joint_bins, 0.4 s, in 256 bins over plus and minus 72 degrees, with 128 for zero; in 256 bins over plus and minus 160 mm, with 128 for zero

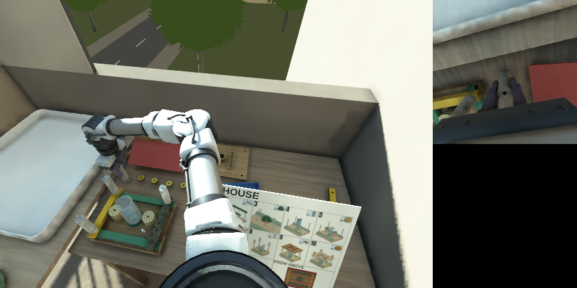R joints -8 88 -106 73 -86 74 -4, 681 422 69, -1 0 -100, 99 -10 -1, 24. Torso joints 666. Base. Camera 250 7 718, 68 6 -73, 9 -100 0

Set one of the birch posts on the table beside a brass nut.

128 128 128 128 128 128 128 102 128 128 128 128
